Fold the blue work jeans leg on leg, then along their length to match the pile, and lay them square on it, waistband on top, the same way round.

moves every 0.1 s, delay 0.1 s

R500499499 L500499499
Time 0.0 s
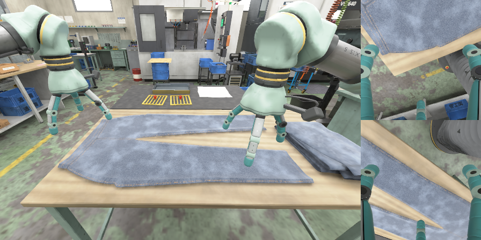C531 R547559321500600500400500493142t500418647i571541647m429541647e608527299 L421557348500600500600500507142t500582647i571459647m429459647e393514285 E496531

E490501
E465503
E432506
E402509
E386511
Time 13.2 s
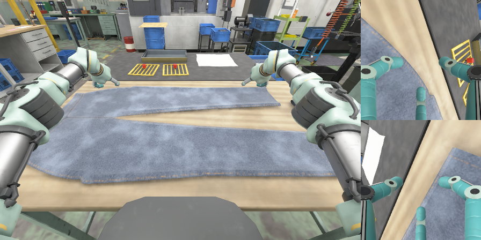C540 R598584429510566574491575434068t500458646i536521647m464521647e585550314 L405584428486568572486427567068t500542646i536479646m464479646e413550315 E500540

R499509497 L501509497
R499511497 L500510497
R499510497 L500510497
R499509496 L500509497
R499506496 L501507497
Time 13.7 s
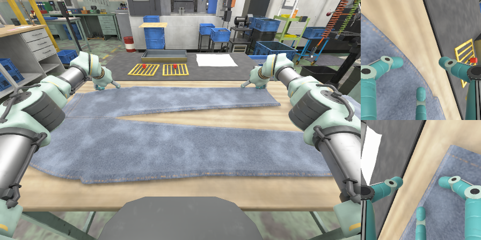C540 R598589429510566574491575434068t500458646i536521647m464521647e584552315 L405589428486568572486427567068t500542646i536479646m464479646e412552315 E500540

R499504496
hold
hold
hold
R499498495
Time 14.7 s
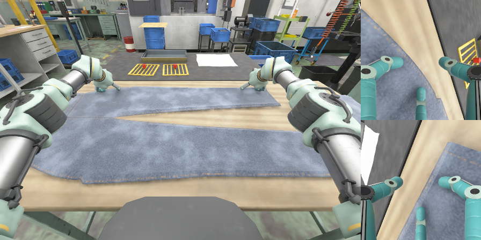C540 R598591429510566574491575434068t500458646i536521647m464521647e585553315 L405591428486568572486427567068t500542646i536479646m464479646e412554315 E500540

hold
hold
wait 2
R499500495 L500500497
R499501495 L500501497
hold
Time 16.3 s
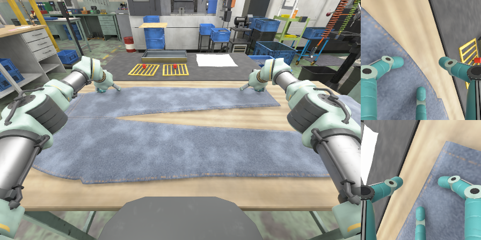C540 R598592430510566574491575434067t500458646i536520647m464520646e585554315 L405592428485568572486427567067t500542646i536480647m464479647e413554315 E500540

Rm499503501
Ri500504500 Li500497501m500498500
Rm499504501
Li500496501
Ri499503500m500502500 Li499498500m501499500
Rt500505499i494498499m506498499 L500502498t500496500i494502499m506503499
R499502497t500503500i497500500m503500500 L500502498500500500500t500497500i497500500m503501500
Rt500505499i494498499m507498499 L500502498t500495499i493503499m507503499
R500501497t500513497i484492496m517492495 Lt500487497i483508495m517508495
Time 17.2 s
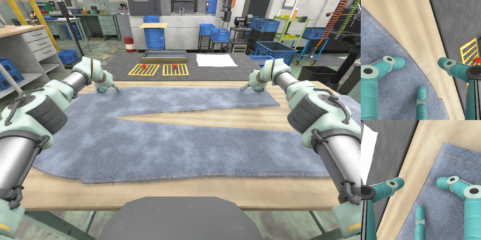C540 R598592430509566574491575434061t500461646i533518646m466518646e585554315 L405592428485568572486427567061t500539646i534482646m466482646e413554315 E500540

Rt500503500i496499500m505499500 Lt500496499i494502499m506502499
Rt500497502i504504502m495504502 Lt500503501i504496501m497496501
Rt500493502i509506503 L501498497m491494503
Rt500498501m494504502 Lt500502501i506496502m493496502
Rm496503501 L501500497i504497502
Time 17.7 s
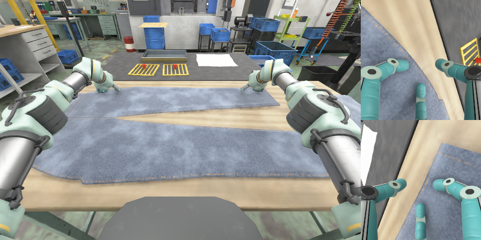C540 R598593430510566574491575434054t500463647i530516646m471516646e584554315 L405593428485568572486427567054t500537646i529483645m471483646e413555315 E500540

R499501496t500502499i499500500m501500500 L501501497i499500501m501500500
R499502496t500508498i491495498m509495498 Lt500491498i489506497m511506497
Rt500503500i497499500m503499500 Lt500497500i497501500m503501500
Rt500508498i490496497m509496497 L500501498t500491498i489505497m511506497
Rt500498501i504504502m495504502 Lt500503501i506496502m494496502
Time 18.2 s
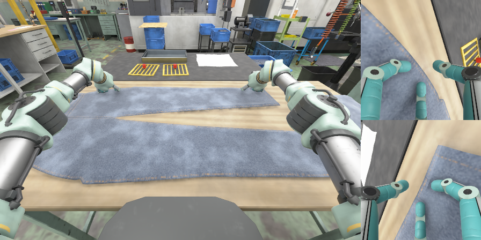C540 R598593429510566574491575434042t500469646i525513645m476513645e585555315 L405593428485568572486427567040t500531645i524487645m476487645e412555315 E500540

Rt500499501i503503502m496503502 Lt500501501i505497502m496497502
Ri506504503m494504503 Lm494496502
Rt500502500i502502501m499502501 L501500497t500498501i503498502m498498502
R499501497t500504499i495499499m505498499 Lt500497499i496502499m504502499
Rt500503500i498500500m503500500 Lt500497500i499500501m501500501
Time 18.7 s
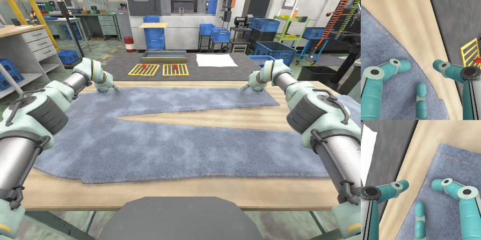C540 R598593430510566574491575434043t500470646i526514646m474514646e584555315 L405593428485568572486427567042t500530646i525487646m475486646e413555315 E500540

R499501497t500504499i493498498m507498498 L500501497t500495499i495502499m505502499
R499501496t500511496i485493494m515493494 Lt500490497i488506495m512506495
Rt500502500i497500500m503499500 L500501498t500498500i497501500m503501500
Rt500497502i505504503m495503503 Lt500503501i504496502m496496502
Ri509505504m491505504 Li507495503m492495503
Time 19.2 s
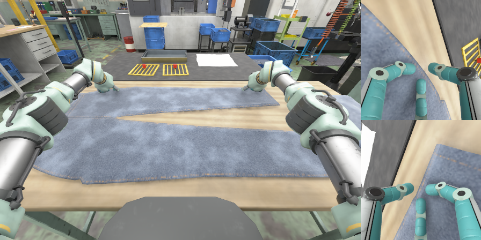C540 R598594429510566574491575434028t500475645i518510644m482510645e584555315 L405594428485568572486427567028t500525646i518490644m482490645e413555315 E500540

Ri508505503m492505502 Lt500503501i507495503m492495503
Ri507505502 Li506496502m494496502
Rt500501500i502502501m498502501 L501500497i503498501m497498501
Rt500502500i502502501m498502501 Lt500496499i497501499m503501499
Rt500504500i500501501m501501501 L501501497t500497500i499500501m501500501
R500501497t500506498i494497498m506497498 Lt500495498i494502498m506502498
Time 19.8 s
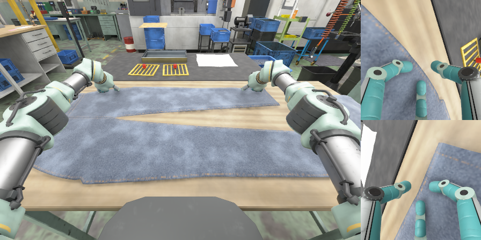C540 R598593430510566574491575435035t500474647i522512646m478512646e584555315 L405594428485568572486427567033t500526646i521489645m479489646e413555315 E500540

Rt500502500i499500501m501500501 L500501497t500488495i484508493m516508493
R499501497t500506498i493497498m507497498 Lt500497499i496501499m504501499
Rt500498501i502502502m498502502 Lt500493498i491504497m509504497
Rt500498501i503503502m498503502 Lt500506504i509494505m491495505
Ri504504502m496504502 L501497497i509494504m491495504
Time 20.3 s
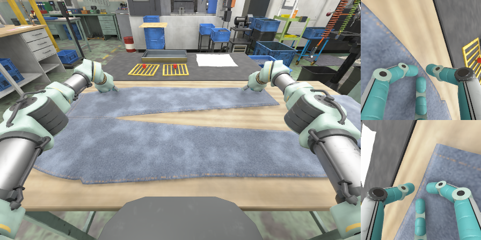C540 R598594430510566574491575434026t500478646i518509645m482509646e584555315 L405595428485568572486427567013t500517643i511494642m489493642e413556315 E500540

Ri504504501 Li509495504
Rt500502499i498500499m502500499 Lt500501500m495497502
R499501496t500506498i493497498m507497498 Lt500499500
Rt500503499i497500499m504499499 L501501498t500497499i499500500m501500500
R499501496t500510496i488494494m513494494 Lt500491497i491505496m509505496
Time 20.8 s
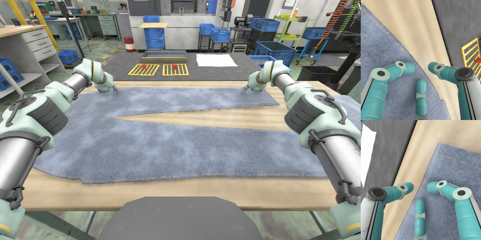C540 R598594430510566574491575434022t500480645i517508645m483508645e583555315 L405594428485568572486427567026t500522646i518490646m482490646e413555315 E500540

Rt500500502i501502502m499502502 Lt500497499i498501499m502501499
Rt500503499i495498499m505498498 L500501497t500492496i490505495m511505495
Rt500495502i506504503m495503503 Lt500500501i500500501m500499501
Rt500497501i506504503m494504503 Lt500495498i493503497m506503497
Ri507505504m492505504 L501498497t500506503i507496504m493496504
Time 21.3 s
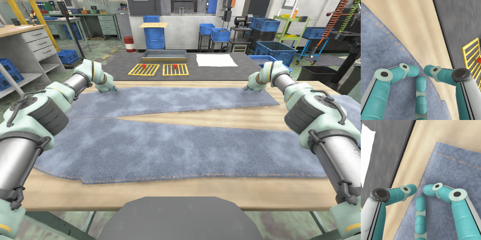C540 R598595430510566574491575434014t500483645i512507644m488506644e584555315 L405595428485568572486427567009t500514643i510494642m490494642e413556315 E500540

Rt500501501i503503503m496503503 Li506496504
Rt500504499i497499499m503498499 Lt500502501i502499502m498499502
Rt500503500i499500501m501500501 Lt500499501i501499502m499499502
R499501496t500504498i495498498m506497498 L501501497t500496499i496502499m503502499
R499501496t500510495i487494493m513494493 Lt500488495i486508492m514508492
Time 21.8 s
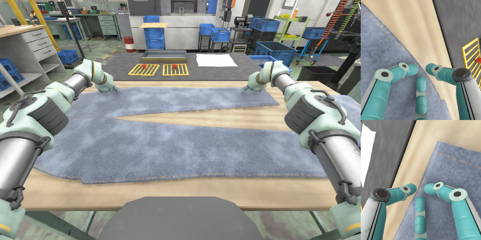C540 R598594430510566574491575434016t500483646i514507646m486507646e584555315 L405595428485568572486427567015t500517646i513493645m487493645e413556315 E500540

Rt500502499i497500499m503499499 Lt500498499i498501499m502501499
Rt500505498i494497497m506497497 L500499498t500494497i492504496m508504496
Rt500495503i504503503m496503503 Lt500506504i507495505m493495505
Rt500502500i496498499m504498499 Lt500504502i504497503m496497503
Rt500496502i504503502m497502502 Lt500497499i495502498m505502498
